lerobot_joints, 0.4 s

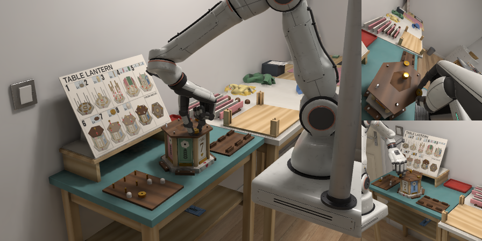R joints -22 13 112 -57 99 112, 478 44 168, 0 0 -100, -34 -94 0, 8, tips 16 45 176, 26 85 178, 10 63 98, -14 58 88, -31 58 79. Torso joints 530. Base. Camera -338 1160 720, 58 -73 -35, -79 -61 -3
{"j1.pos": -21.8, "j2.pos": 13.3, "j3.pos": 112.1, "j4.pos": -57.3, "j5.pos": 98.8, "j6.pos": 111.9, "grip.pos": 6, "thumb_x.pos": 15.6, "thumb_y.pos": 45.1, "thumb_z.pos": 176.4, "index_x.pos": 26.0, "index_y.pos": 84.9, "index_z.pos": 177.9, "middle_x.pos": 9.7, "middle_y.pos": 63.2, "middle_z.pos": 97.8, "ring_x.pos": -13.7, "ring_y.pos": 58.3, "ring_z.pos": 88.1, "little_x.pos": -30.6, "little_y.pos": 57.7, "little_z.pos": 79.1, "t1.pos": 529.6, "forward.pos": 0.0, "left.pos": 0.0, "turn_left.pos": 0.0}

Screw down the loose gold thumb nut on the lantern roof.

{"j1.pos": -21.7, "j2.pos": 13.2, "j3.pos": 112.0, "j4.pos": -57.2, "j5.pos": 98.8, "j6.pos": 111.8, "grip.pos": 10, "thumb_x.pos": 21.3, "thumb_y.pos": 40.7, "thumb_z.pos": 176.6, "index_x.pos": 22.1, "index_y.pos": 89.4, "index_z.pos": 178.5, "middle_x.pos": 9.7, "middle_y.pos": 63.2, "middle_z.pos": 98.3, "ring_x.pos": -13.7, "ring_y.pos": 58.3, "ring_z.pos": 89.1, "little_x.pos": -30.0, "little_y.pos": 57.8, "little_z.pos": 78.7, "t1.pos": 529.6, "forward.pos": 0.0, "left.pos": 0.0, "turn_left.pos": 0.0}
